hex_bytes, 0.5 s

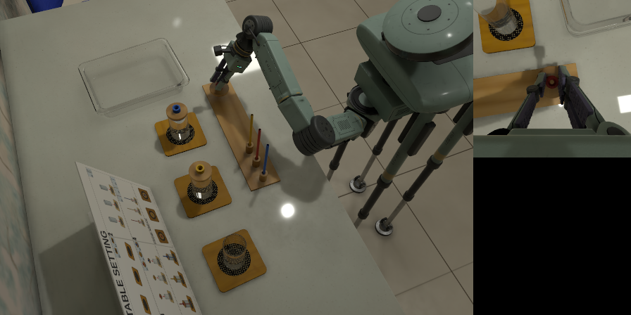R -42 1104 977, -48 87 -10, -21 0 98, 21. Base. Camera 2236, 1 85 53, 100 -2 0

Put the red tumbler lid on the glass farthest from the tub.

A1032160F8CA8546D1FFF800800800
